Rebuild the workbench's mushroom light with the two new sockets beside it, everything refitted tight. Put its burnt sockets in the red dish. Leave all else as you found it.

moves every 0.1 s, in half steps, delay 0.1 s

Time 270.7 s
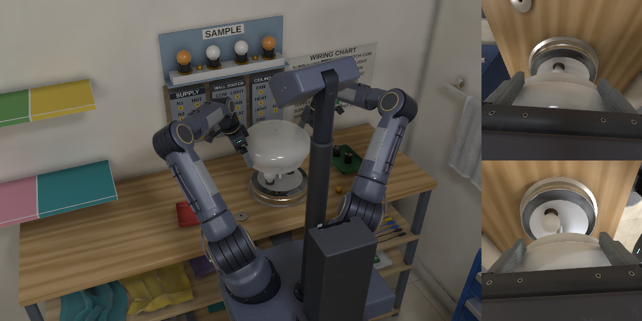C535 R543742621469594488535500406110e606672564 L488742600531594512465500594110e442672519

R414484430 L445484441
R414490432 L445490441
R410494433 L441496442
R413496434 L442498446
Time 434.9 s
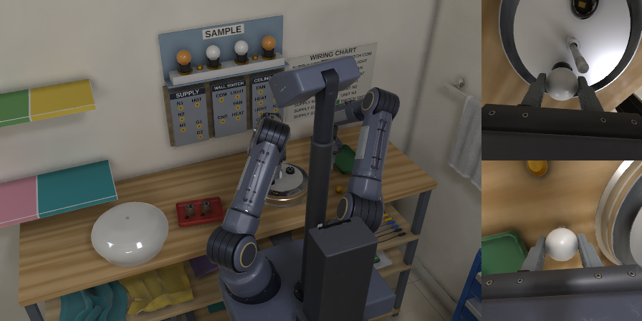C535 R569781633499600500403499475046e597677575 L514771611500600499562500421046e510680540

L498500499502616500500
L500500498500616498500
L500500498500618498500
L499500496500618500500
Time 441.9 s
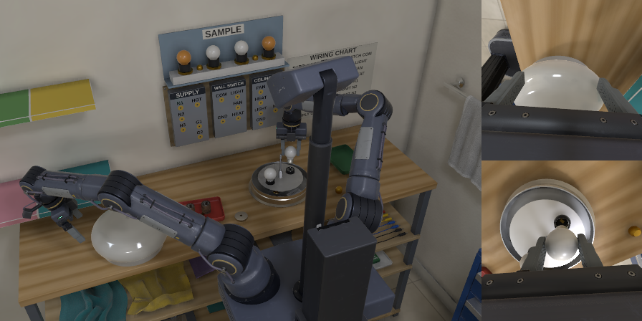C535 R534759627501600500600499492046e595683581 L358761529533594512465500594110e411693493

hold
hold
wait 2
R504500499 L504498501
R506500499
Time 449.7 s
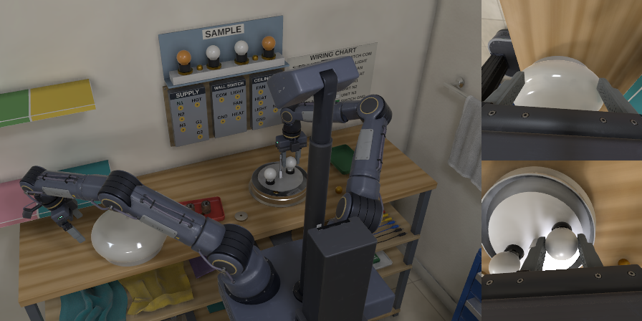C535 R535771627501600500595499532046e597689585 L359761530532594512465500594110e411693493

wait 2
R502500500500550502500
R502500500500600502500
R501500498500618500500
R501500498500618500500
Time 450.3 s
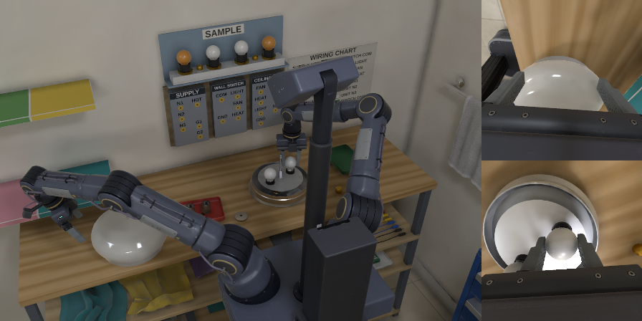C535 R534771627500600500599500485046e594685583 L359761530532594512465500594110e411693493

R501500498500620500500e484484492
R501500498500620500500
R501500498500620500500
R501500498500618500500
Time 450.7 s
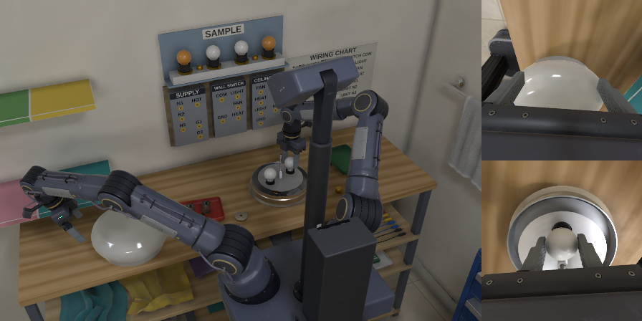C535 R534771627500600500550500414046e590681581 L359761530532594512465500594110e411693493

R501500498500620500500
R501500498500618500500
R503500497500620500500
R503500497500620500500e481488490
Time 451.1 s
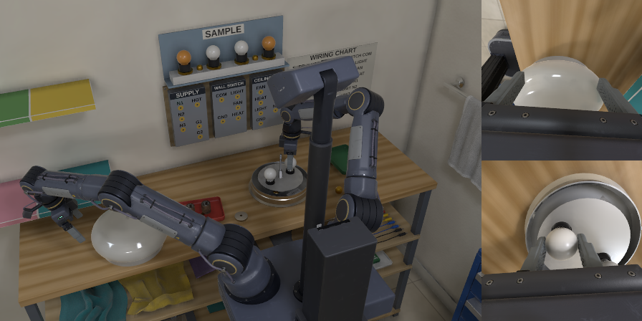C535 R534771627500600500463500407046e585677578 L359761530532594512465500594110e411693493

R501500498500618500500
R501500498500618500500
R501500498500618500500
R501500498500616500500
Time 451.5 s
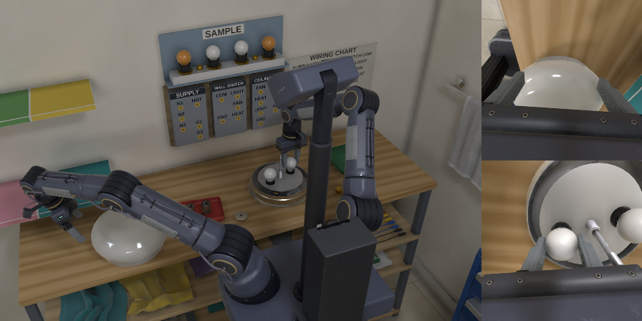C535 R534771627500600500404500471046e580674575 L359761530532594512465500594110e411693493

R501500498500618500500
R501500498500622500500
R501500498500618500500e477492491
R501500498500616500500
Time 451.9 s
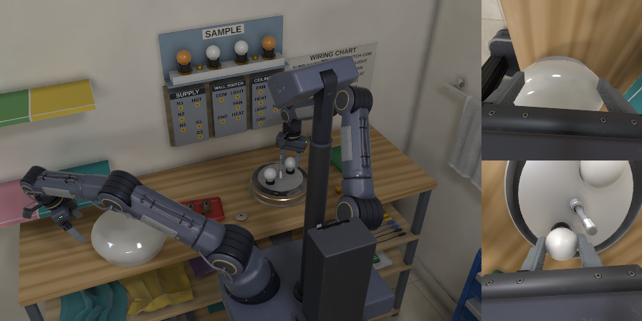C535 R535771627500600500417500556046e574672572 L359761530532594512465500594110e411693493

R501500498500618500500
R501500498500620500500
R501500498500620500500
R501500498500610500510
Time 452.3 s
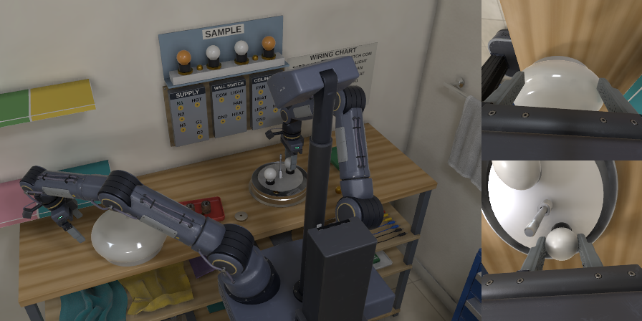C535 R535771627500600500491500600046e568670570 L359761530532594512465500594110e411693493

R501500498500566500500
R501500498500512500500
R504500499500450500500
R504498499500404500500
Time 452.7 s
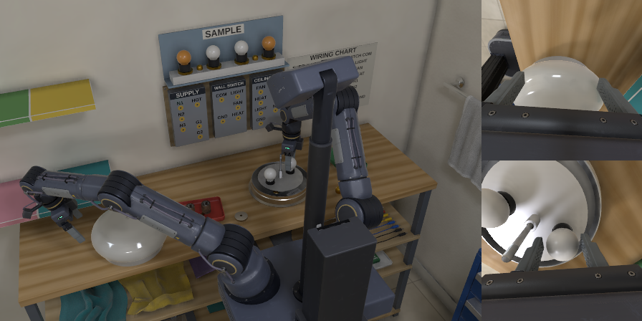C535 R534772627501600500524500597056e566670569 L359761530532594512465500594110e411693493

R504498499500384500500
R502498500500382500500e537512518
R502498500500384500500
R504498499500384500500
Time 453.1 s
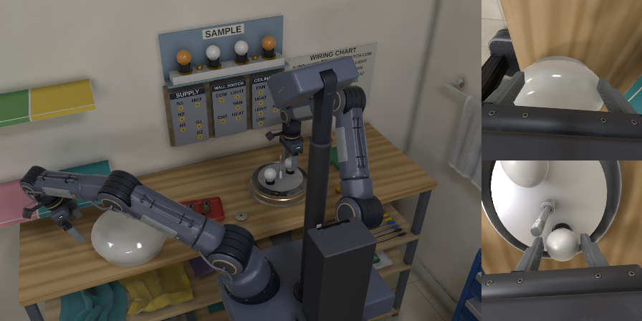C535 R534771627500600500443500582056e574672572 L359761530532594512465500594110e411693493

R502500500500380500500
R502500500500380500500
R502500500498382500500
R504498499498384500500
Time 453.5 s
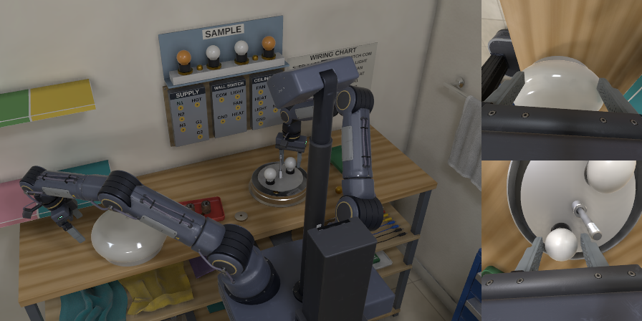C535 R534771627500600500400500507056e579674575 L359761530532594512465500594110e411693493

R504498499500382500500
R501500498500382500500
R501500498500382500500
R502498500500382500500e526520516
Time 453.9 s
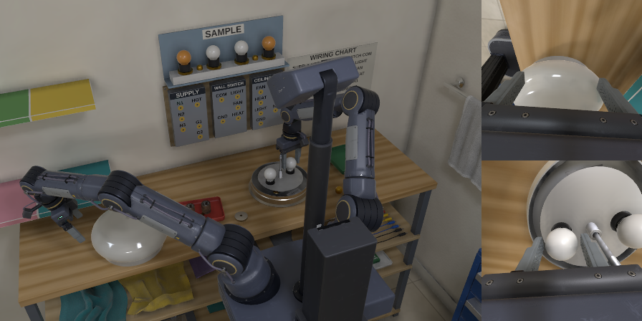C535 R534772627500600500431500427056e584677577 L359761530532594512465500594110e411693493

R503500497500384500500
R504500499500384500500
R501500498500380500500
R502498500500384500500
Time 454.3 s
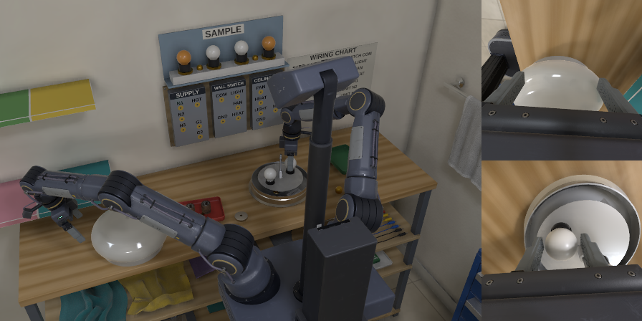C535 R535771627500600500512500401056e589681580 L359761530532594512465500594110e411693493

R502500500500382500500
R502500500500382500500
R501498498500380500500e522526515
R503498497500382500500
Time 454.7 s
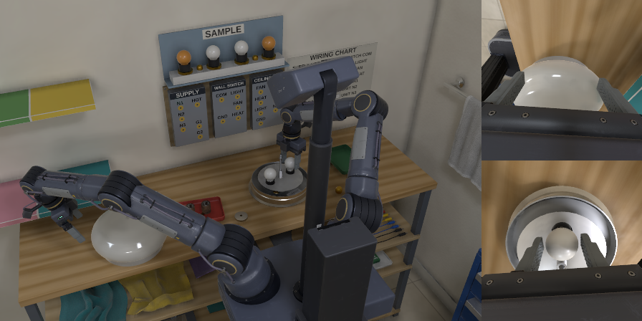C535 R534771627501600500585499447056e593685583 L359761530532594512465500594110e411693493

R504500499500382500500
R502500500500382500500
R502500500500382500500
R502498500500392500488
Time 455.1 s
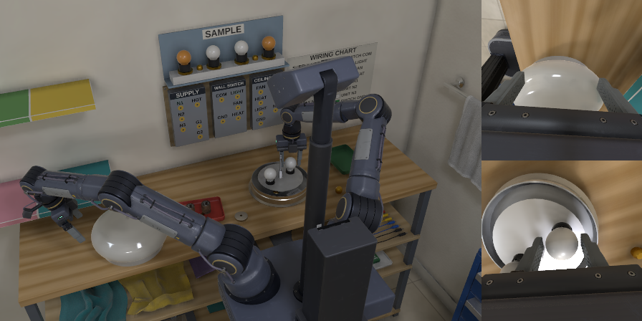C535 R534772627501600500595499532056e597690585 L359761530532594512465500594110e411693493

R502498500500434500500
R501500498500480500500
hold
hold
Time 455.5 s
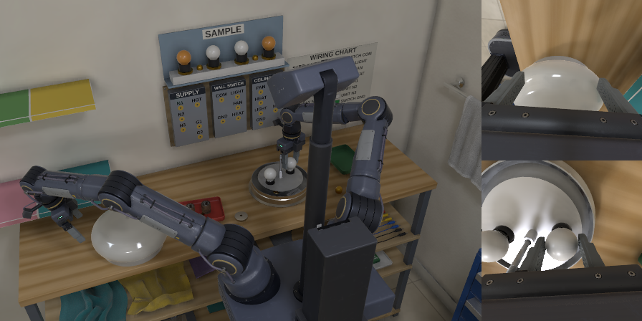C535 R534771627501600500575499566046e598691586 L359761530532594512465500594110e411693493

hold
hold
R503500497500550500500e496498499
R503500497500600502500
R501500498500620502500
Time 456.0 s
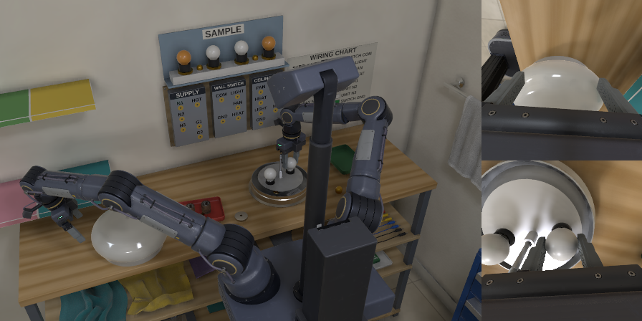C535 R534772627501600500590499544046e597689585 L359761530532594512465500594110e411693493

R501500498500618500500
R501500498498618500500
R501500498499620502500
R501500498500618500500e484484493
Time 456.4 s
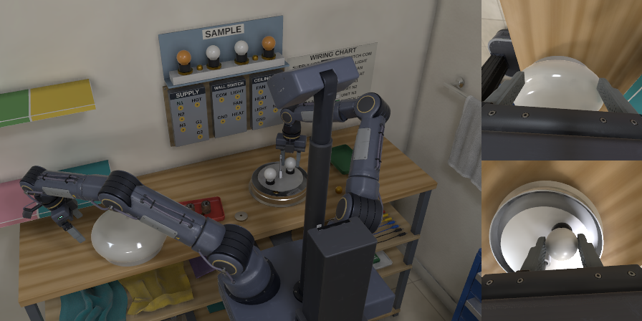C535 R535772627500600500591500458046e593684582 L359761530532594512465500594110e411693493

R501500498500618500500
R501500498500620500500
R501500498500620500500
R501500498500620500500
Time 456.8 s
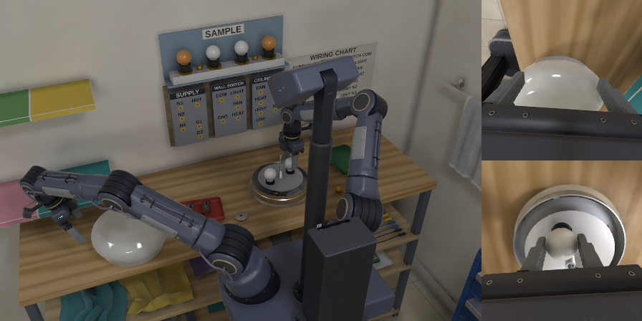C535 R535772627500600500525500403046e589680580 L359761530532594512465500594110e411693493

R501502498500620500500
R501502498500616500500
R501502498500618500500e482490492
R501502498500618500500
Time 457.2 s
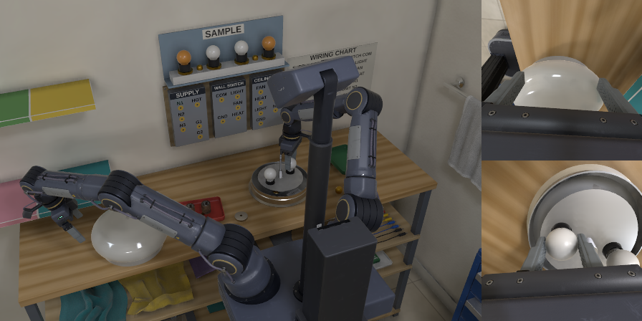C535 R535772627500600500440500420046e584677578 L359761530532594512465500594110e411693493

R501502498500618500500
R501502498500618500500
R501502498500618500500
R501502498500620500500
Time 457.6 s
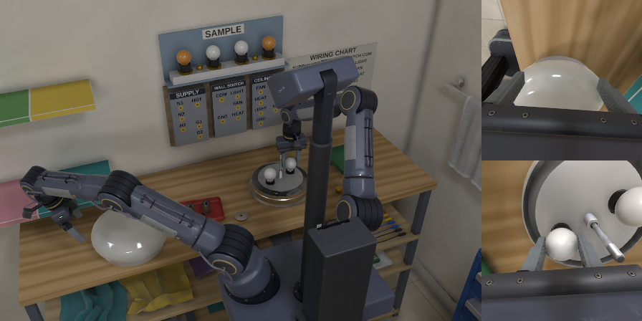C535 R535772627500600500400500497046e578674575 L359761530532594512465500594110e411693493

R501502498500620500500
R501502498500618500500
R501502498500612500500
R501502498500570500500
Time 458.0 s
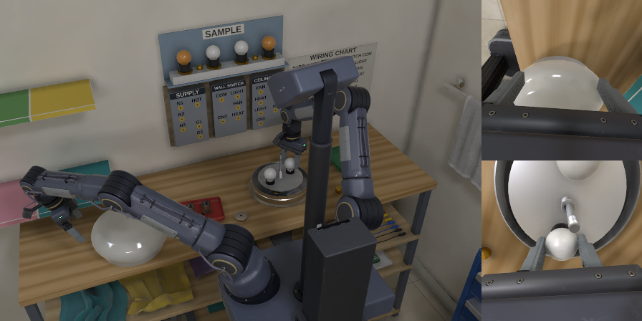C535 R535772627500600500434500575046e572671572 L359761530532594512465500594110e411693493

R504502499500526500500
hold
R504500499500500500497
R504500499500500500510
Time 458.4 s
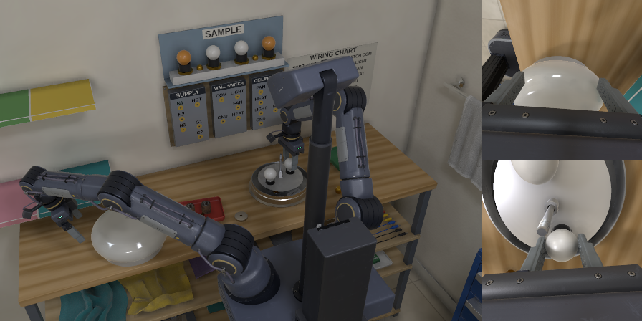C535 R534772627500600500451500587046e571671572 L359761530532594512465500594110e411693493

hold
hold
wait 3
R502496500
R502484500
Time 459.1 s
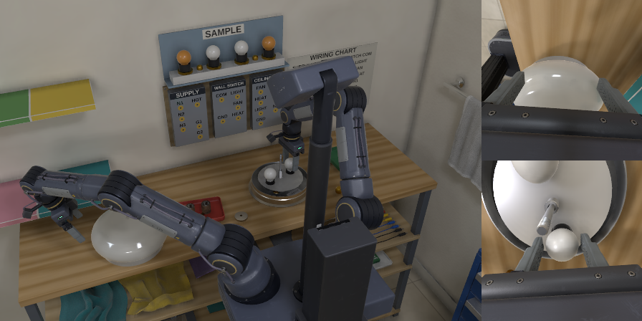C535 R535772627500600500451500587056e571671572 L359761530532594512465500594110e411693493

R502466500
R501452498
R497448495500494500505e513488485
R470452478503470497500e504488483
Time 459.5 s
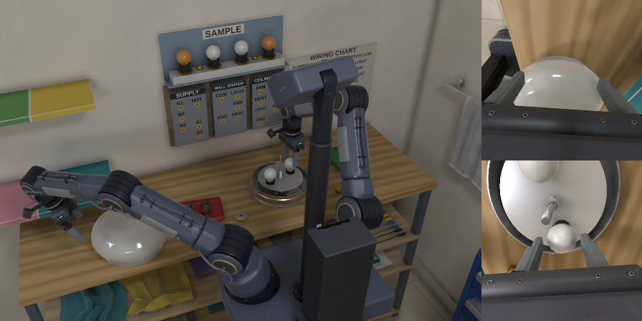C535 R534765627500600500451500587056e573669568 L359761530532594512465500594110e411693493

R443460458505442495510
R421474443507428494500
R416486440507426494513
R414494440507426494500
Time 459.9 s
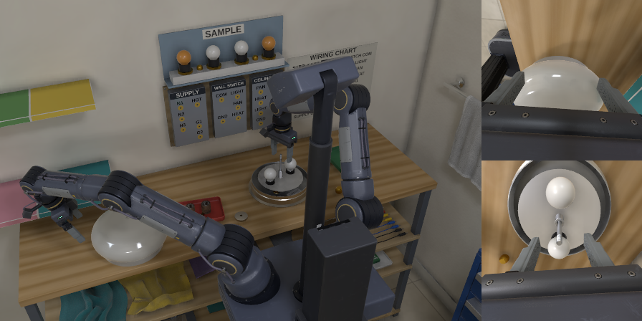C535 R521758618503600505419499559071e570666564 L359761530532594512465500594110e411693493

R414498442507426496505
R416500442508428498500
R414500442508428500505
R412500441509426502500
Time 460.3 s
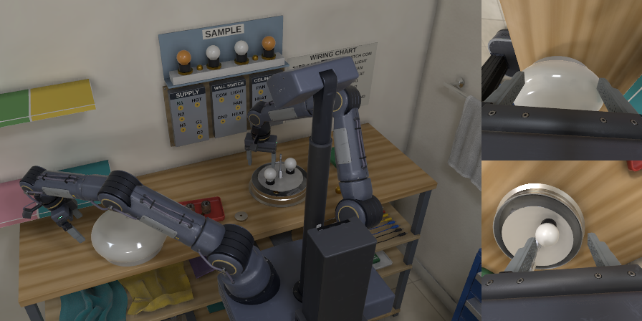C535 R501757605501599512400500507081e562666563 L359761530532594512465500594110e411693493

R410502439507426503505
R410504439507426503500
R412504441507430504505
R412502439508428506500e463520511
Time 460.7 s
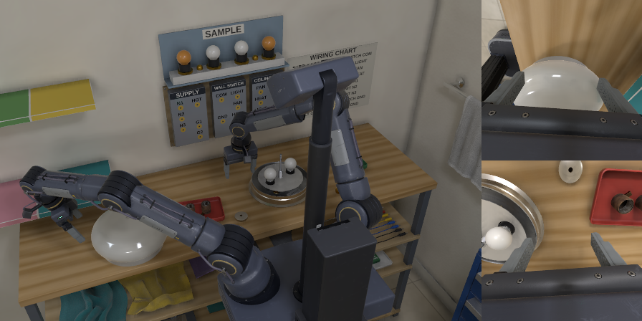C535 R481758592492598516412500453091e554668563 L359761530532594512465500594110e411693493

R409502435508426506505e462526515
R411504437506426507500e459530516
R411504437504426509505
R411504437502428510500
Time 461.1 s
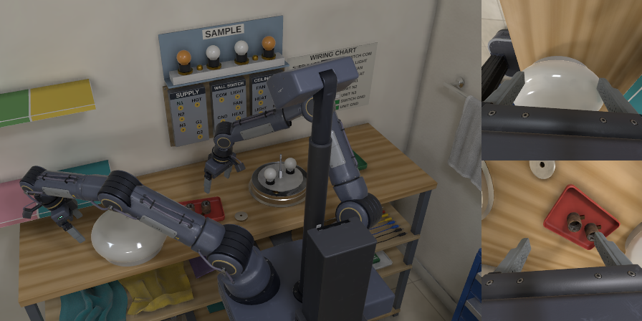C535 R461759579479597512451500413101e545675566 L359761530532594512465500594110e411693493

R413504436502428510505
R410504433502426510500
R415504434500428510504
R424504438498434509500
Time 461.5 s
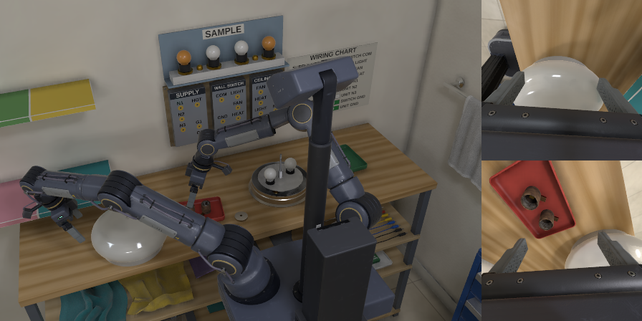C535 R441760565470595499503500400110e533685568 L359761530532594512465500594110e411693493

R439504451497446507500
R466502471499470504500
R491500490500488502500
hold
